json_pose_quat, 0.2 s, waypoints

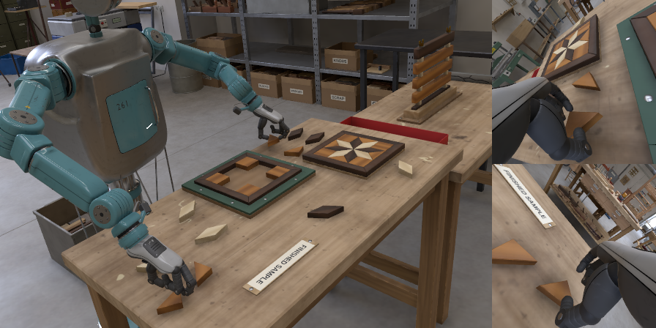R 586 -497 39, 0 0 -100, 100 -10 0, 30, tips 16 16 107, 16 78 108, 6 44 74. L 479 304 34, 0 0 -100, -96 -26 0, 21, tips 17 -22 106, 17 -71 108, 6 -44 69. Base. Camera 1126 -1074 687, -44 79 -43, 89 44 -12
{"right": {"position": [0.586, -0.497, 0.039], "rotation": [0.001, 0.740, 0.672, 0.000], "gripper": 0.030, "thumb": [0.016, 0.016, 0.107], "index": [0.016, 0.078, 0.108], "middle": [0.006, 0.044, 0.074]}, "left": {"position": [0.479, 0.304, 0.034], "rotation": [0.000, 0.795, -0.606, 0.000], "gripper": 0.021, "thumb": [0.017, -0.022, 0.106], "index": [0.017, -0.071, 0.108], "middle": [0.006, -0.044, 0.069]}, "base": [0.000, 0.000, 0.000]}

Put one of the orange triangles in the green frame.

{"right": {"thumb": [0.016, 0.015, 0.107]}, "left": {"position": [0.470, 0.266, 0.062], "rotation": [0.000, 0.765, -0.644, 0.000], "gripper": 0.017, "thumb": [0.016, -0.024, 0.105], "index": [0.017, -0.067, 0.107], "middle": [0.006, -0.044, 0.066]}}
